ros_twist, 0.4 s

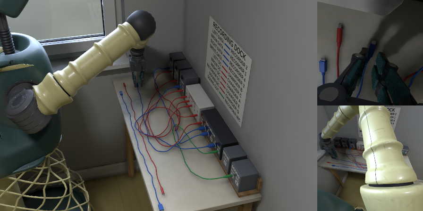R 646 242 796, 0 1 -100, 97 -23 0, 19. Base. Camera 76 -1418 1904, 31 75 -59, 92 -38 0

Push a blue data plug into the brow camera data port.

twist: {linear: {x: -0.007, y: 0.001, z: -0.042}, angular: {x: 0.00, y: 0.00, z: 0.00}}
gripper: {position: 0.019}
cmd_vel: {linear: {x: 0.000, y: 0.000}, angular: {z: 0.000}}
